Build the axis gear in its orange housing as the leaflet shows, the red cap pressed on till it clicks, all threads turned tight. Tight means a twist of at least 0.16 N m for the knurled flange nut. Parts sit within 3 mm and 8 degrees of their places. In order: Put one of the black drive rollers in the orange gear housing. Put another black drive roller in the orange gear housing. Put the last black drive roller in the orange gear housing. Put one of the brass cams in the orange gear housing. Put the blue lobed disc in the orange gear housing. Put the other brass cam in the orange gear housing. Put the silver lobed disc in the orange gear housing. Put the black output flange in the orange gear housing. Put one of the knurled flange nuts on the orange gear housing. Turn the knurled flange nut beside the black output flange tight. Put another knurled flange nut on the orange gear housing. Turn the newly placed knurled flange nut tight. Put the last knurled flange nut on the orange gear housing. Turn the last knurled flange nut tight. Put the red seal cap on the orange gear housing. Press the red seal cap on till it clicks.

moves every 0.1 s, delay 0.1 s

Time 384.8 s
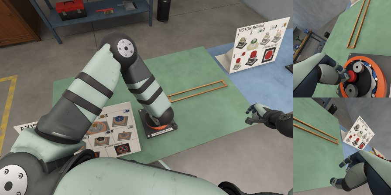C561 R612637303500600500537500593020t512516604i513562605m505536562r492534555e601522255 L515656317500600500480500402000t513466605i514457605m505463562r492466555e482554312 E512560

L499503499t501493498i501505498m500500497r500500497
L499504499t501495499i500501499
L499504499t500496499i499499500m500500499r500500499
L499504499t500497499i499498500m500500501r500500501
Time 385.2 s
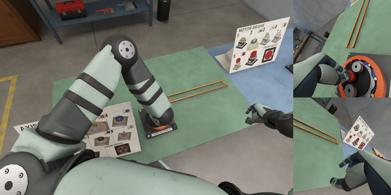C561 R612637303500600500537500593020t512516604i513562605m505536562r492534555e601522255 L515657317500600500480500402000t512467605i515459605m505463559r492466553e483555312 E512560

L498505499m500500502r500500502
L498506499t500496499i500499500m500500502
L498507499t501492498i501504499m500500501
Lt501491497i501505498m500500499r500500499
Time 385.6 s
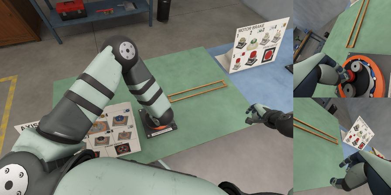C560 R612637303500600500537500593020t512516604i513562605m505536562r492534555e601522256 L515657318500600500480500402000t512466605i514458605m505463561r492466555e483556313 E512560

L498507500t502488496i502509496m500500498r500499498
Lt502484494i502514494m500500497r500500497
Lt502483494
L498505501t502484494i501513494m500500498r500500498
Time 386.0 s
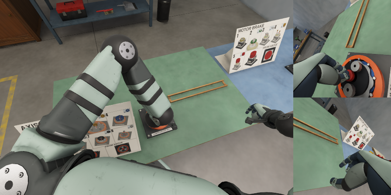C560 R612637304500600500537500593020t512516604i513562605m505536562r492534555e601522257 L515657318500600500479500402000t511465604i516459605m505463559r492466552e483556313 E512560

L498498501t502495498i499503498m500501500r500499500
L498488502t501516501i497483502m500500502r500500502
L499474507t502528501i497473501m500500504r500500504
L499464514t501529500i498470500r500501504
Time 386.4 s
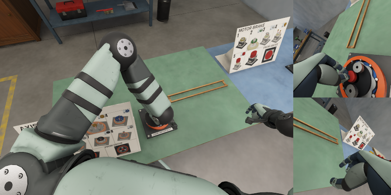C561 R612637303500600500537500593020t512516604i513562605m505536562r492534555e600522255 L515652318500600500480500402008t512476605i513446607m505464560r492466553e481551312 E512560

L499465528t500522499i499478499e468475505
L498470542t500511499r500500501e462482508
L493474551e459486508
L488477552e462488505
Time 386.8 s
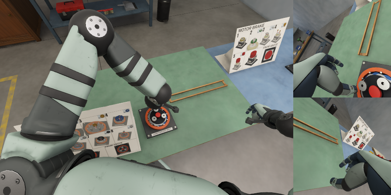C561 R612637303500600500537500593020t512516604i513562605m505536562r492534555e601522256 L514640334500600500480500402040t512497605i512425606m505464562r492466556e466542315 E512560

L481479549e462493504
L476480547
L470482544
L468484542
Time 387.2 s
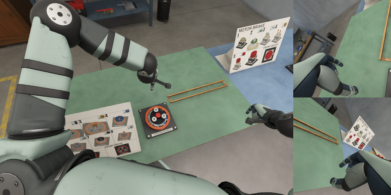C561 R612636303500600500537500593020t512516604i513562605m505536562r492534555e601522255 L505631354500600500480500402041t513497605i512424606m505464562r492466556e451539315 E512560

L469486538501500500500
L474488532
L480491523
L486494516
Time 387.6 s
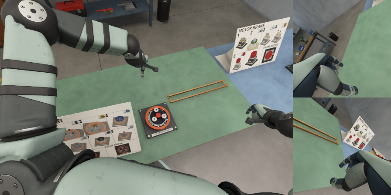C561 R612636303500600500537500593020t512516604i513562605m505536562r492534555e601522255 L494627368500600500480500402041t513497605i512424606m505464562r492466556e441538314 E512560

L492496508
L497498502
hold
hold
hold
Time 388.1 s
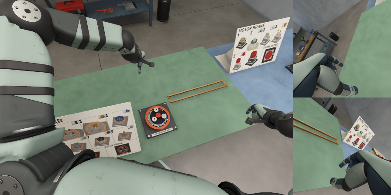C561 R612636303500600500537500593020t512516604i513562605m505536562r492534555e601522255 L492626370500600501480500402041t513497605i512424606m505464562r492466556e440538314 E512560

hold
L499500498
hold
hold
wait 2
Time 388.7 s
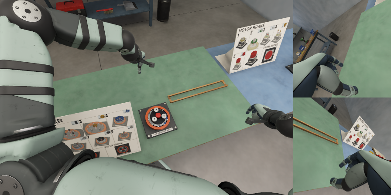C561 R612636303500600500537500593020t512516604i513562605m505536562r492534555e601522255 L493626370500600501480500402041t513497605i512424606m505464562r492466556e440538314 E512560

hold
hold
hold
hold
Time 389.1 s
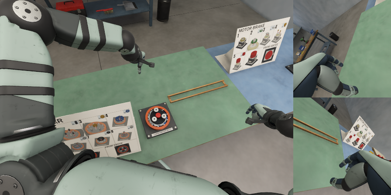C561 R612636303500600500537500593020t512516604i513562605m505536562r492534555e601522255 L493626370500600501480500402041t513497605i512424606m505464562r492466556e440538314 E512560

hold
hold
hold
hold
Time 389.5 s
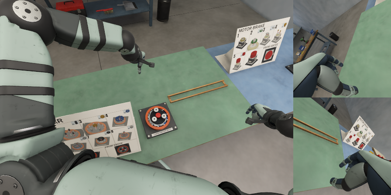C561 R612636303500600500537500593020t512516604i513562605m505536562r492534555e601522255 L493626370500600501480500402041t513497605i512424606m505464562r492466556e440538314 E512560

done
